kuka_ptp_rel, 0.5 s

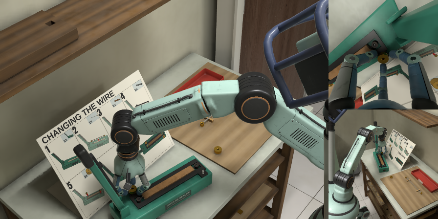R joints -38 35 69 -7 67 28, 465 370 87, 0 2 -100, 98 21 0, 33, tips 0 -24 147, 21 12 146, -21 12 146. Torso joints 151. Base. Camera -242 953 1214, 51 -54 -67, -75 -66 -4

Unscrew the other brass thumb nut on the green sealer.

PTP_REL {A1 0.01, A2 0.13, A3 -0.03, A4 0.03, A5 0.04, A6 0.24}
GRIP(20.9)
SET_thumb({thumb_x 0.0, thumb_y 5.3, thumb_z -1.0})
SET_index({index_x -5.8, index_y -3.6, index_z 0.5})
SET_middle({middle_x 5.7, middle_y -2.8, middle_z 0.1})
